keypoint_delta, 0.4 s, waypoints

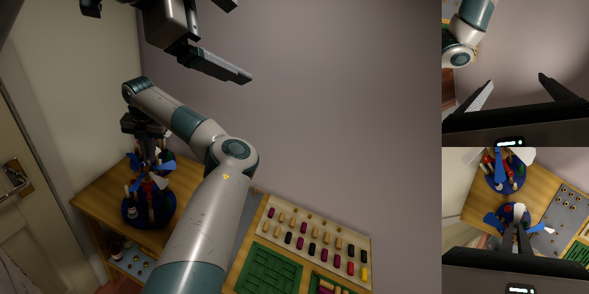R -177 569 602, 3 100 8, 99 -2 -12, 12. L 37 106 416, 69 44 58, -24 -61 75, 128. Base. Camera 1610, 8 63 77, 99 -12 0

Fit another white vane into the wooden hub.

R500512502512500499488500501 L500500500501500500501500500 B500500500
